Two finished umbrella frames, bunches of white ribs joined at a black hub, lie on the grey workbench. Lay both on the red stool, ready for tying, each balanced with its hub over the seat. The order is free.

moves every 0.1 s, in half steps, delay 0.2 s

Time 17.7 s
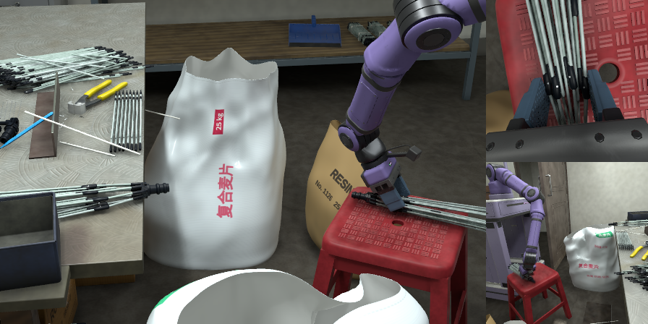C527 R593715616552582478462500408049e585589569

R501502498
hold
R500498500
hold
hold
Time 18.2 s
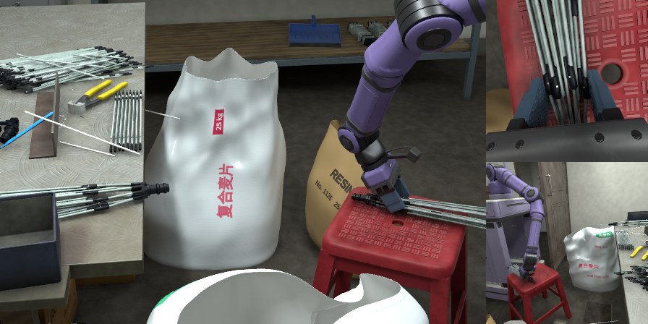C527 R593715616553582480463500407049e585589569

R503498499
R500498500
R500498500
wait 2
R501498498500500500520
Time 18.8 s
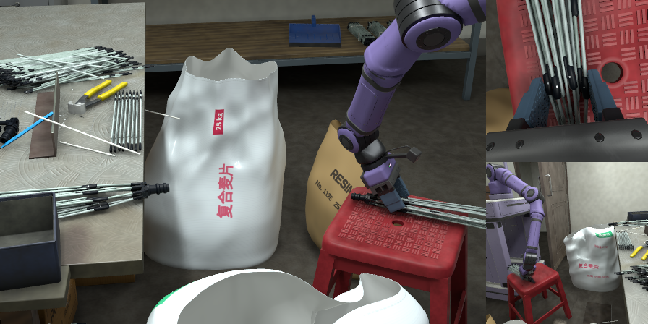C527 R593715617553582479463500407049e585589570

hold
hold
hold
hold
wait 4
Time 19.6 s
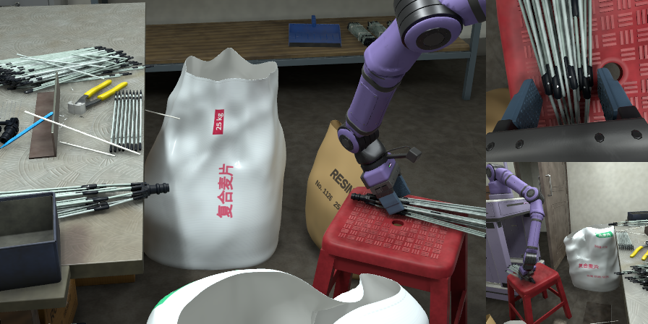C527 R593715616553582479463500407069e585589570

R500484500
R496462500498502499500
R483432493498512499500
R475408483500526500500
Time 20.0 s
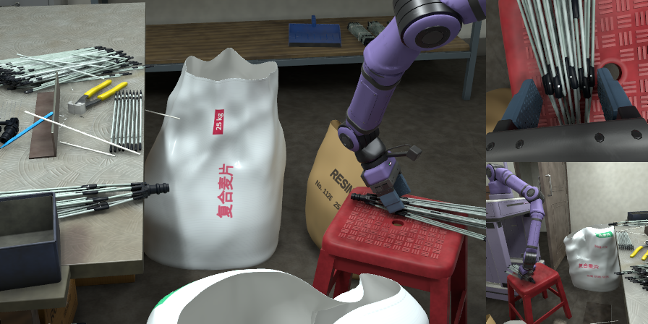C527 R593713617553582479463500407069e585588569

R465402476503530499500e464416482
R460416473506522494500
R453418462512520491500
R449410453518524489500
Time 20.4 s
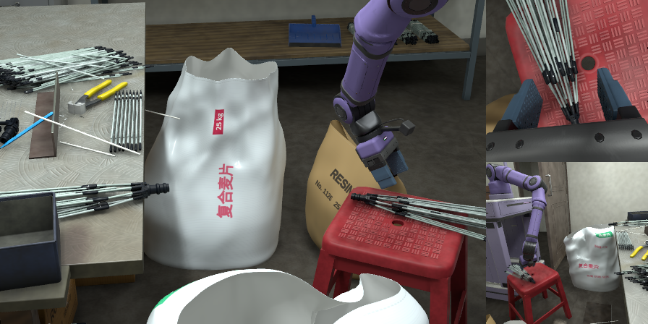C527 R587695613549582471448501415069e578572568

R445404446520530489500e475430422
R443406442525536489500e481434416
R437412437529540493500e487434414
R431416435530542496500e493436415
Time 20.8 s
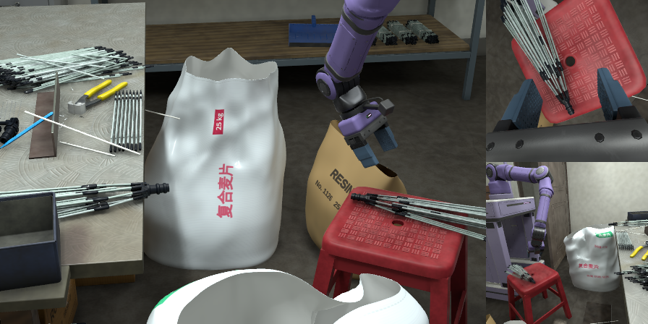C527 R575676603550582473433517428069e572557554

R427424438528542500500e499442421
R424428439528540504500e503446426
R419430436528542507500e506446425
R417434435526546510500e510450430
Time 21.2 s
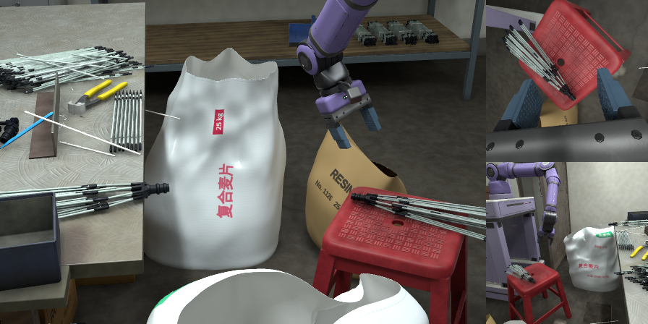C527 R560659589543587476415531457069e570544536

R418438438523546513500e513454436
R417440435520546514500e516458440
R414442433516546516500e515460444
R413446430514546520500e518464448
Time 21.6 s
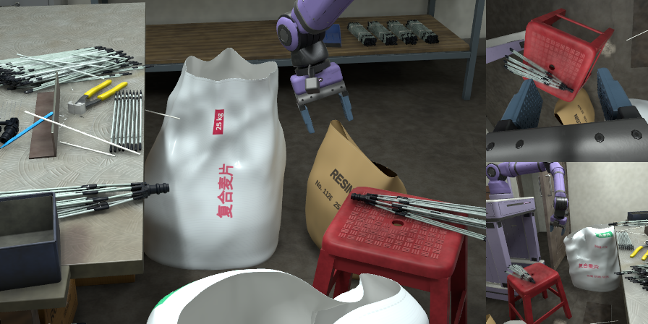C527 R542645575529594481404528494069e573532520

R410450431511548520500e518468453
R408452427508548523500e518474455
R407456429505548524500e516480459
R405460428501548526500e516486463
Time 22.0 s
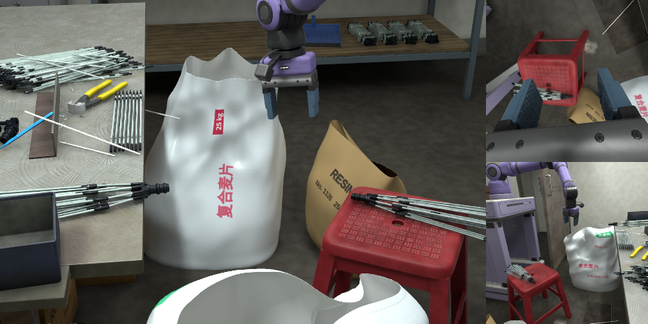C527 R522633559509598484406514531069e576524508

R402464426498548529500e513492468
R404472427494546527500e510498474
R401476423491546527500e506508481
R400482425488544530500e504516484
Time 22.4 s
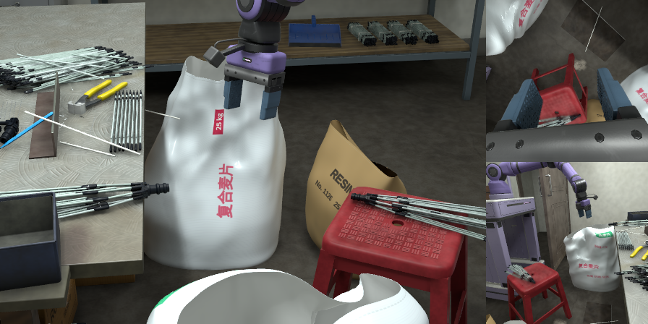C527 R501625543485598485422497563069e580521500

R398488424485544531500e501526489
R397494423482542531500e498534496
R403498424479540529500e495540502
R415502431477534528500e494544506
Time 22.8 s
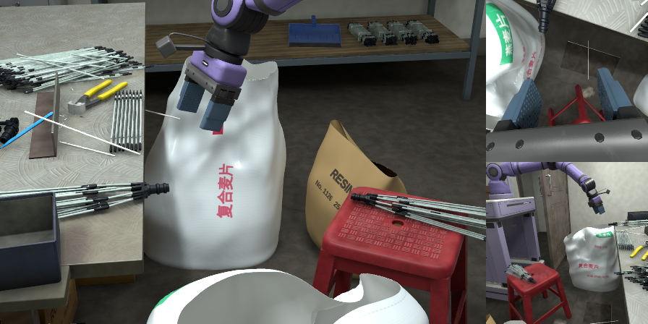C527 R478622526460590485449491585069e581524497

R430504444480528523500
R453504462486522517500
R472504480491514511500
R491500492
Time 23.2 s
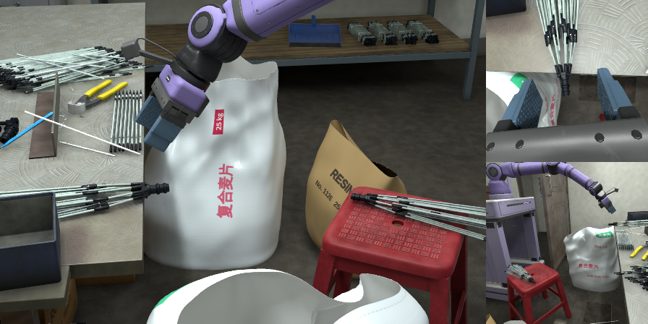C527 R461622512441579484472498596069e580532497

R499500502499500502500
hold
hold
hold
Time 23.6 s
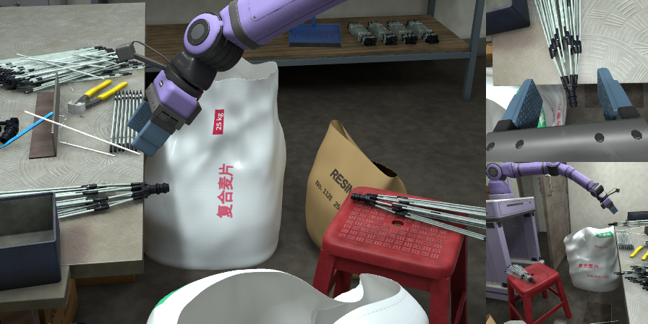C527 R459623511438577484476500597069e579535498

hold
hold
R503498502
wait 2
R503500499500500500477
R509514500
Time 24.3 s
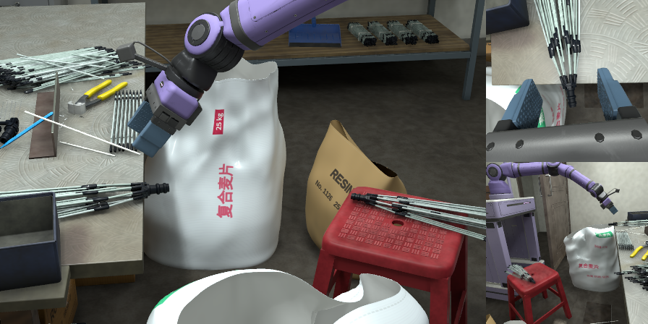C527 R459623511438577484475500597069e579535498

R516530500
R522548501e503526495
R525560500e503536495
R519564499e502542501
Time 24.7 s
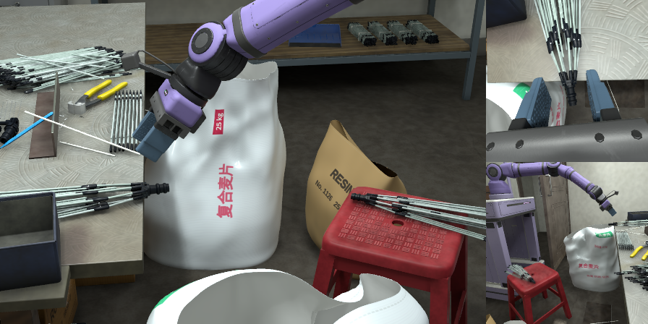C527 R462630511438577484475500597046e580537498

R512560500
R504546500
R503532499
R501514498
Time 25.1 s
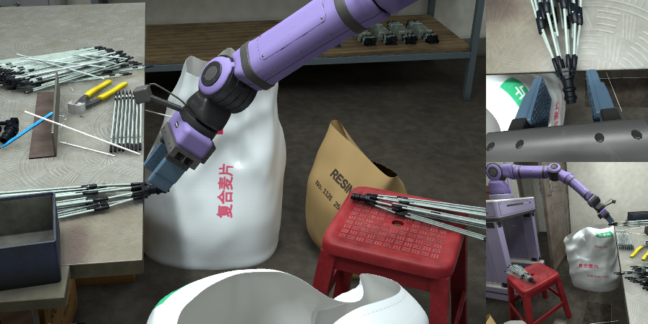C527 R464642511438577484475500597046e580544498

hold
hold
hold
hold
R502496501500500500460
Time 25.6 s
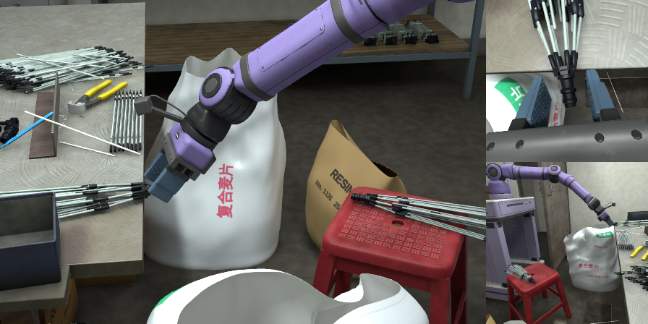C527 R464645510438577484475500597046e579548500

R502496501500500500460
R502496501499500502460
hold
R504498500
R522496506
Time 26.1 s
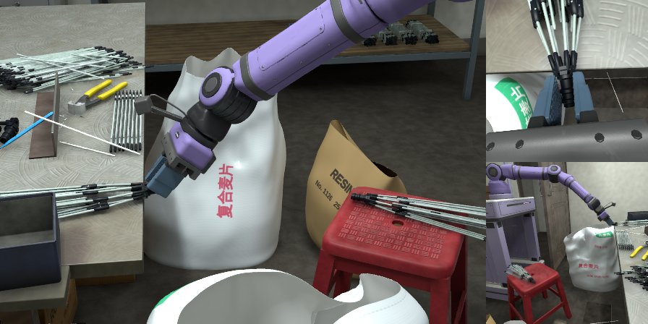C527 R464645511438576484475500597018e579548500

R542496510502500501500e511478469
R557496514e516474459
R561496514e519476458
R554496514e517480466
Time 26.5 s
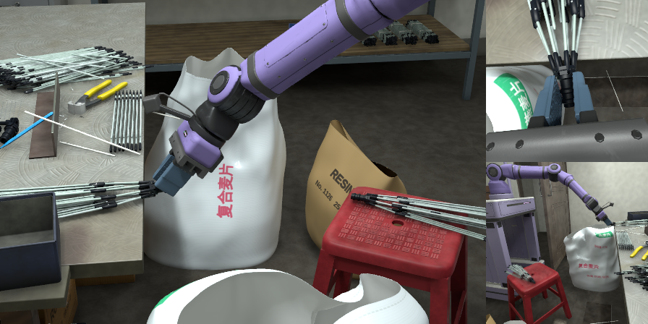C527 R469645512437576484475500597018e580545496

R540498511e510488478
R522498506e506494490
Re502500497
hold
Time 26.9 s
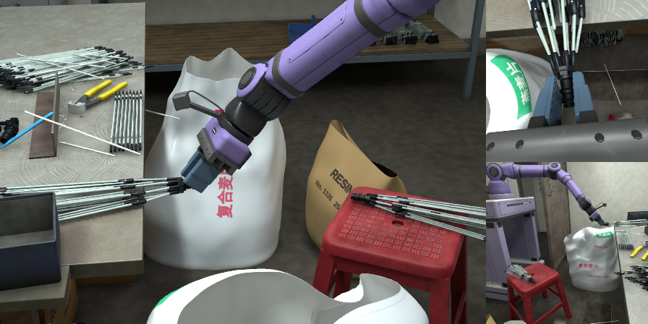C527 R479645515437576484475500597018e584540489

hold
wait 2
R500496500500500500540
R500496500500500500540
R502498501500500500540
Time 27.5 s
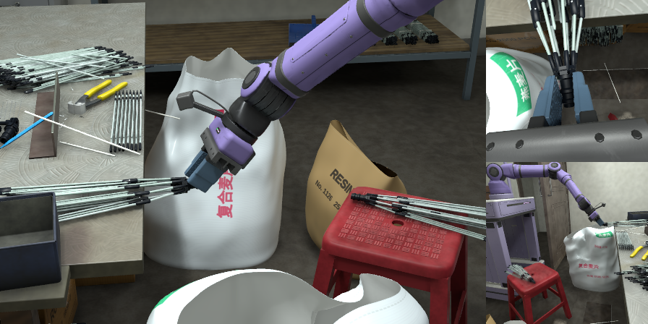C527 R480645515437576484475500597018e584540488

R503498499500500500532
hold
hold
R492496498498500499500
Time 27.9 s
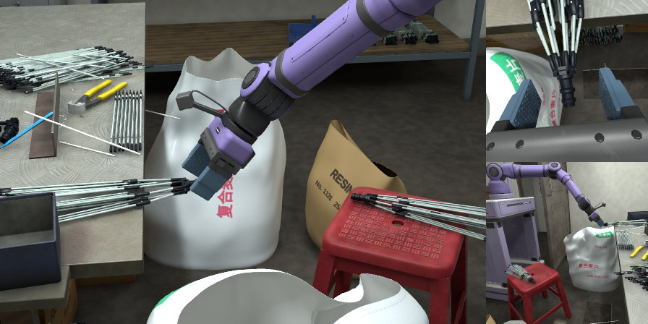C527 R480645515437576485476500597073e584540489

R476492493499500497500
R456490489501500494500e482506536
R439490486503500490500e478522547
R430494486501500489500e479544553
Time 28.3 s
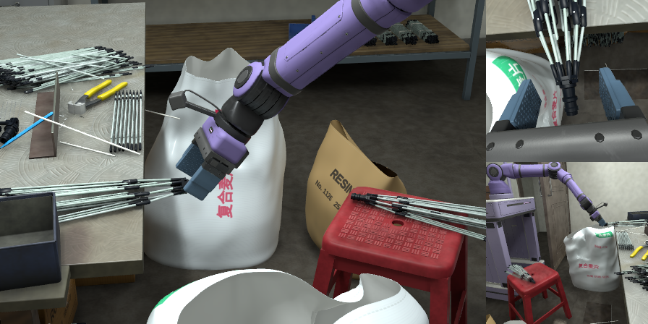C527 R476644514439577484476500597073e583539491

R430498486500500491500e484568553
R443506486502500492500
R460510489
R476508493
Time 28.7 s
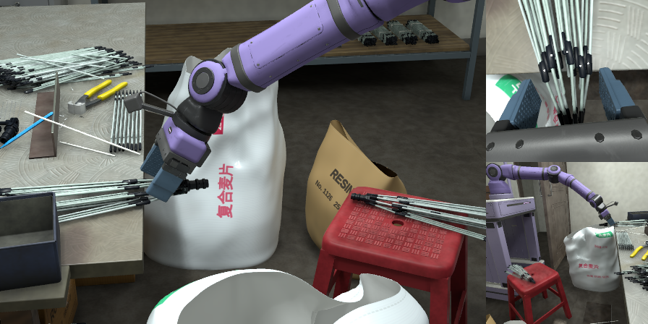C527 R462644510445582486476501597073e579548501

R491502500500500500500
R501500498
hold
hold
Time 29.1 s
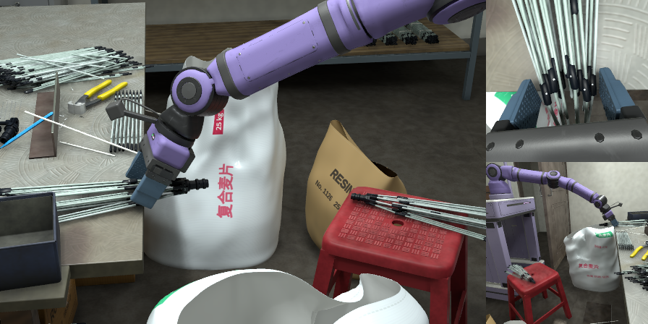C527 R457646509446583486476500597073e578558508

R502496501500500500460
R502496501500500500460
R502496501500500500460
R502498501500500500490
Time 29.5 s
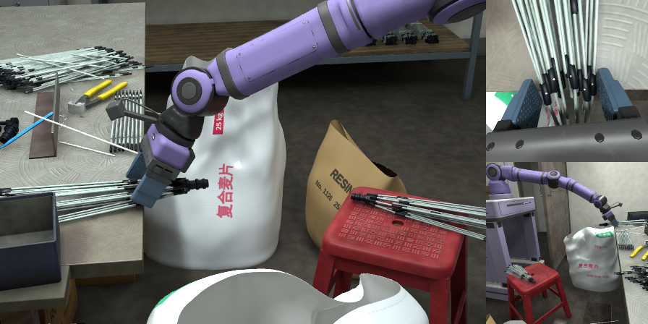C527 R457646509446583486476500597058e578558508

R504488500500500500490
R506464501500500500490
R511446501
R517450503
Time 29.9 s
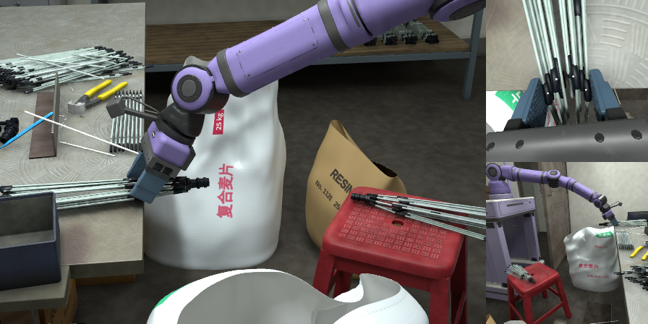C527 R458644509446583486476500597053e578557507

R517466503
R511482501
hold
hold
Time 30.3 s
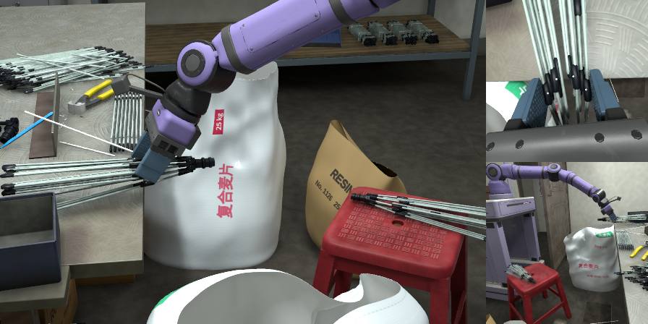C527 R460635510446583486476500597053e578546502

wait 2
R525496509
R550494517500498500500e509452473
R576492525500494500500e513430468
R593494534500492500500e513424473
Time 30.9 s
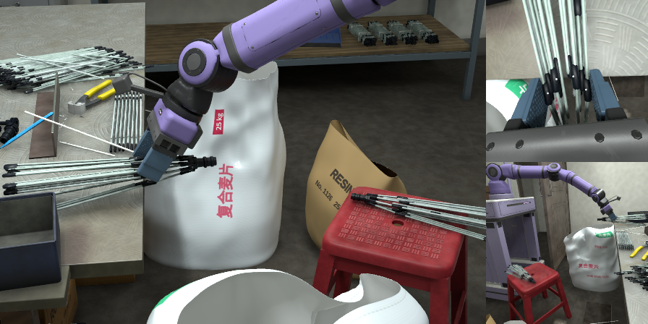C527 R462636511446583486476500597053e578543501

R605494541500492500500e516428477
R606498544501490498500e515444478
R605500546501488498500e514460480
R606500549500488500500e513470482
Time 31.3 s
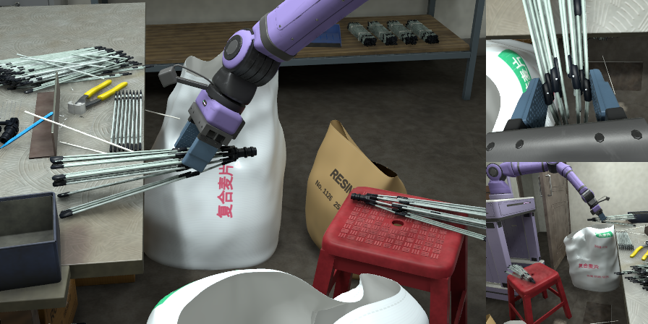C527 R480634518446583483471500596053e582527494

R606502549500488500500e511480485
R603506549500488500500e506492490
R600516547500488500500e500506496
R599530545500486500500e496522500
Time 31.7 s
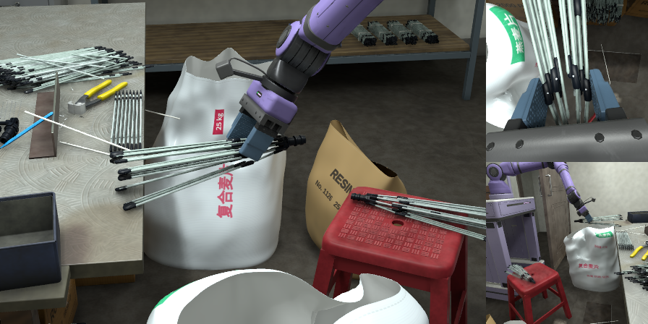C527 R503635528448583479462500593053e585520490

R594546542499486502500e491542504
R584560538498488503500e488560509
R574570535498488503500e486572517
R570578535498486503500e484582523
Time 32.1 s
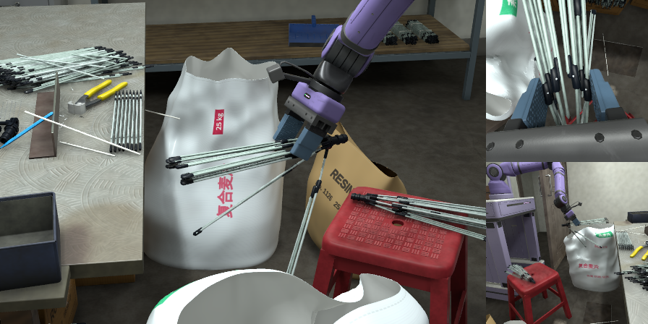C527 R523642537450582474453500588053e584524490

R564582534496484502500e486590529
R561588535496482502500e487598534
R554588535498480503500e491598541
R553590537498478503500e495600545
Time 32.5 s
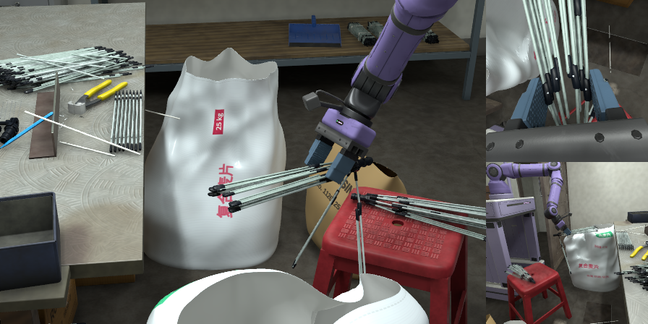C527 R539659545451581467444500583053e581541494

R551586543499474502500e501602551
R553586548500468500500e496588571
R550580549501462498500e484558597
R549574548501460498500e487548601
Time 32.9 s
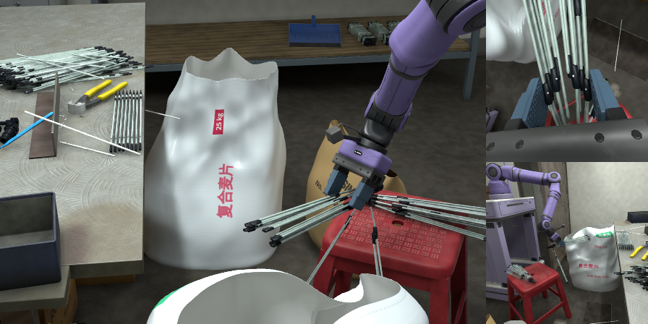C527 R550679553456579458431500572053e580563504

R544560541503460499500e494540584
R540554534504458498500e502540565
R535544531504458498500e502532557
R534538526504458498500e500520557
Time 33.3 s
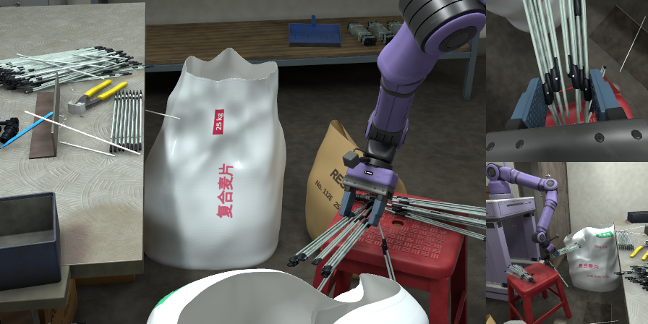C527 R560695563470580448413500549053e578575523

R531530522503458499500e497508558
R529526521503458499500e499508550
R528524520503458499500e503512539
R526520519503458499500e503510531
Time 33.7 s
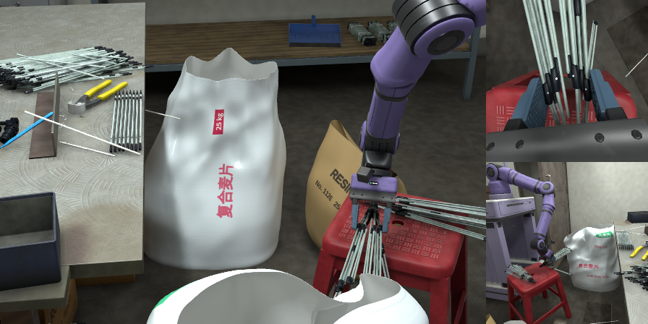C527 R567704569489582444402500519053e578580536

R523514520502458501500e503508527
R521508519502460501500e501504526
R520506521502458501500e503508515
R519504520500458500500e504508514
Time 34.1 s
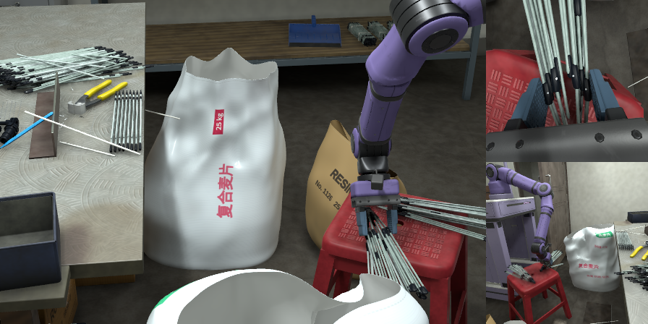C527 R573709574507583444401500487053e579582544

R519502523500458500500e503504515
R517502526500458500500e503506511
R517500526500458500500e502504513
R519500527500458500500e501502510
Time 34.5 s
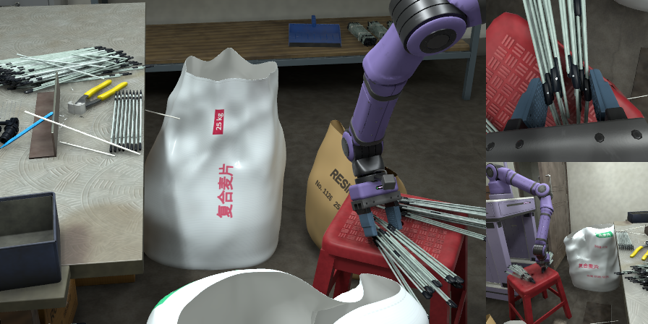C527 R577711579524583450410499456053e579583547

R517500530500458500500
R516500532500458500500
R515500534500460500500e503506506
R514502533500462500500e500502512
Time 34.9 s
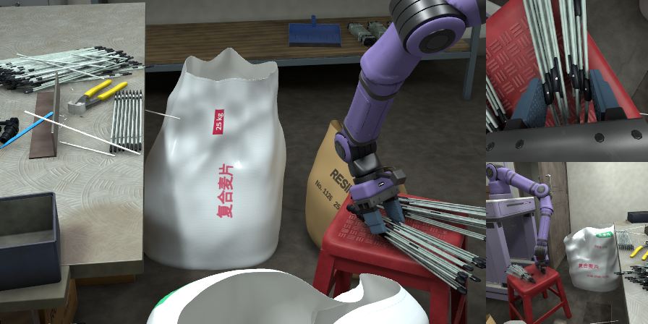C527 R581712585538583460429499430053e580584549

R511506529500468500500e504508505
R509508521501474498500e507514499
R506510515502484501500e507512504
R503512506502494501500e506508510
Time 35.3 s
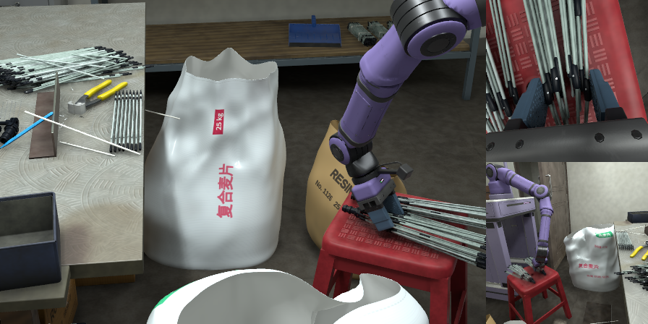C527 R583713592548583472451499413053e581586550

R502508501
hold
hold
hold
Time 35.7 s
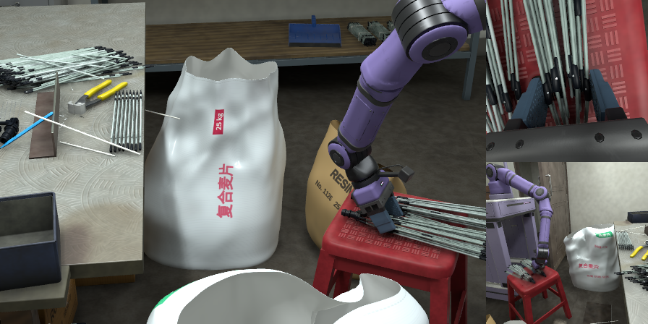C527 R584715594550583476458500409053e582588551

hold
hold
R499498497
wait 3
R500498500500500500517
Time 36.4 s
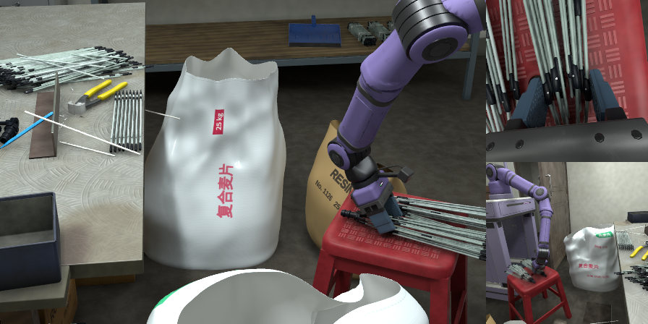C527 R584715594550583476458500409053e582588551

hold
hold
hold
R500488500
R497468501
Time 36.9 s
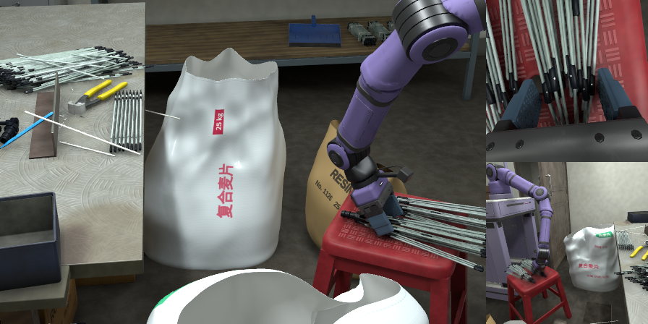C527 R584715594550583476458500409070e582588551

R492444502
R490424506
R486410508e473428482
R484404507e475426479
